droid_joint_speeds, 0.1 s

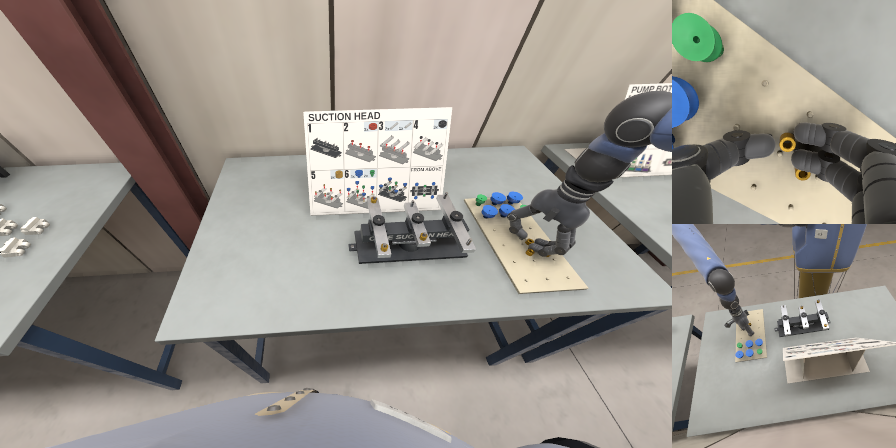R joints 124 63 -134 117 -72 7 -84, 632 -464 12, -1 -1 -100, -72 -70 1, 17, tips 0 -20 158, 15 19 160, -15 19 160. Torso joints 613. Base. Camera 132 4 576, 65 11 -75, 16 -99 -1

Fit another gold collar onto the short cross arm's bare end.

[-0.03, -0.01, 0.00, -0.02, 0.02, -0.01, -0.01, 0.89, 0.000, 0.000, 0.000, 0.000, 0.000, 0.000, 0.000, 0.000, 0.000, 0.000, 0.000, 0.000, 0.00]
